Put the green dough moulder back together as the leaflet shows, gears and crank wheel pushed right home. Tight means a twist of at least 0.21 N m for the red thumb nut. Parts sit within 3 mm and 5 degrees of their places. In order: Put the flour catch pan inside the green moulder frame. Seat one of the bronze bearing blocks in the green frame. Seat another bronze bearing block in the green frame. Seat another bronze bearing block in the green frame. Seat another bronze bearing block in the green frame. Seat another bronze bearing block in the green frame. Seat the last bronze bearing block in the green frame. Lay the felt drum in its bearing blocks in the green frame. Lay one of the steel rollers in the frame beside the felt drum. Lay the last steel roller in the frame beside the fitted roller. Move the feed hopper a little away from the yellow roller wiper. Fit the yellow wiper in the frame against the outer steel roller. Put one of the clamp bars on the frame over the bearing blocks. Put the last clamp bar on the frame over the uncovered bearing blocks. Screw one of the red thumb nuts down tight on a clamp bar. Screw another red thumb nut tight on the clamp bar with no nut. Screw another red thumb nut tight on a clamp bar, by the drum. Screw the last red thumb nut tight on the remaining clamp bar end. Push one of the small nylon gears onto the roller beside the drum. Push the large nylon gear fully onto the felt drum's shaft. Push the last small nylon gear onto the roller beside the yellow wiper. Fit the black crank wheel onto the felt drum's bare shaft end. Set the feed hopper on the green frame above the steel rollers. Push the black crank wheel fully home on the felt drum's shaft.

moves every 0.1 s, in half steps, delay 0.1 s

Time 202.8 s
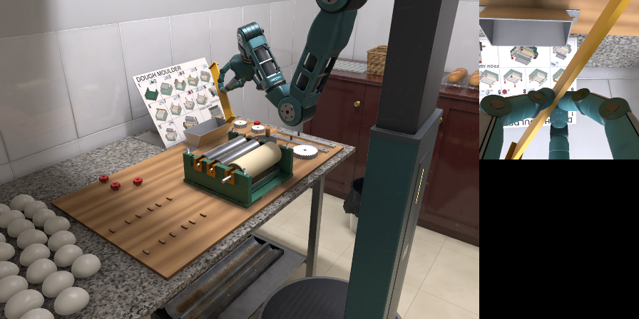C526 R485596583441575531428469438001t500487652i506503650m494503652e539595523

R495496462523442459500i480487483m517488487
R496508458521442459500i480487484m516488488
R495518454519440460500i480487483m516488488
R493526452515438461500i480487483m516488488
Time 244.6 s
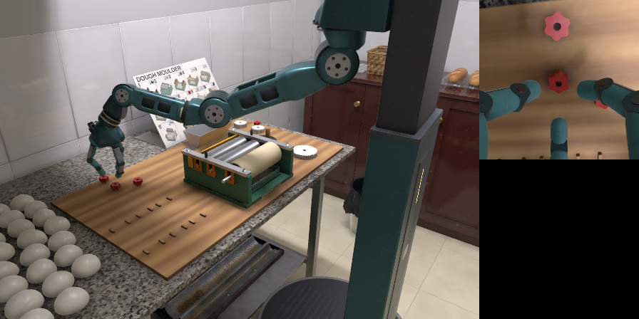C526 R400643518500600500597500526042t500470653i525515652m475515652e482594514

hold
R500500500
hold
hold
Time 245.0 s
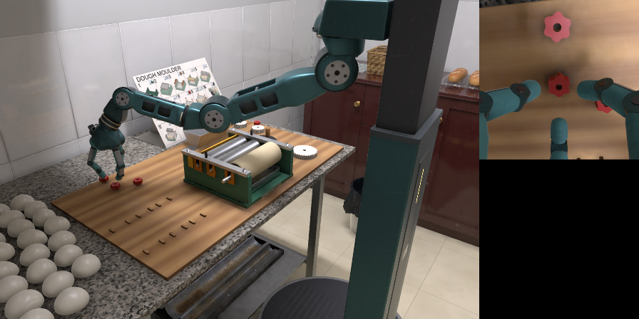C526 R400644518500600500597500526042t500470653i525515652m475515652e482596514

hold
R500510500
R500520500
R500528500
R500532500498500498500
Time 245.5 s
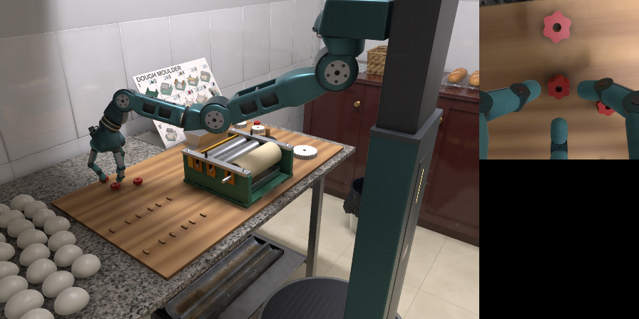C526 R400646518500600501597500526042t500470653i525515652m475515652e483596513

R500532500
R498528500
R500522500
R500514500
